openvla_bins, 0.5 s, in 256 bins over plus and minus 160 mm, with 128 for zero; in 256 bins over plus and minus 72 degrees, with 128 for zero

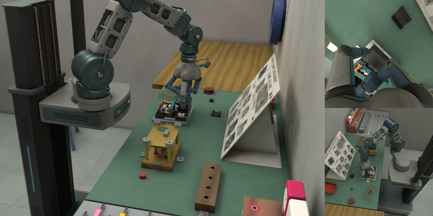R 91 -32 1459, -5 92 39, -23 37 -90, 80, tips 0 -48 157, -23 0 98, 0 51 158, -21 0 124. Base. Camera 617, 2 -92 -40

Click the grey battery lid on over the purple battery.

128 129 128 128 128 128 158 128 113 129 128 128 128 128 149 130 128 128 128 128 128 128
